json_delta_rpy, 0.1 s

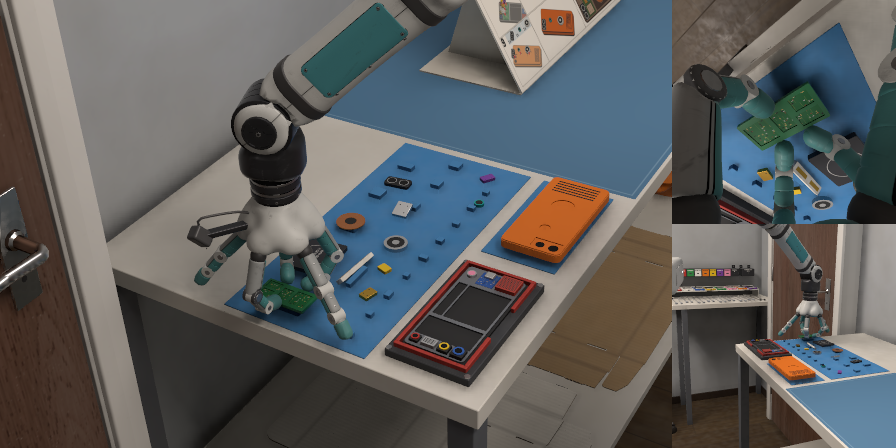R 635 357 17, -1 1 -100, 18 -98 -1, 35, tips 0 -26 133, 108 -35 133, 15 21 133, -15 21 133, -108 -35 134. Base. Camera -211 1068 874, 60 -57 -57, -72 -69 -6

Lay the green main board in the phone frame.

{"arm": {"position": {"x": 0.3, "y": -0.1, "z": 2.8}, "grip": 0.13, "little": {"little_x": -2.2, "little_y": -0.3, "little_z": -2.8}}}
